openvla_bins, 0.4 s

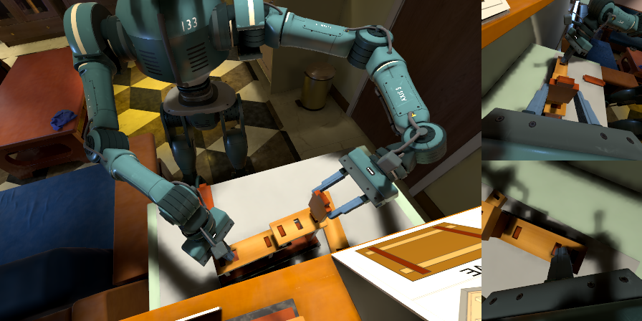R -31 231 535, 41 71 58, -57 69 -44, 0. L 183 90 470, -74 58 32, -35 -75 55, 49. Base. Camera 705, -7 -57 -82

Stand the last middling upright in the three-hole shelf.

128 128 128 128 128 128 0 119 133 128 128 127 128 90 128 128 128
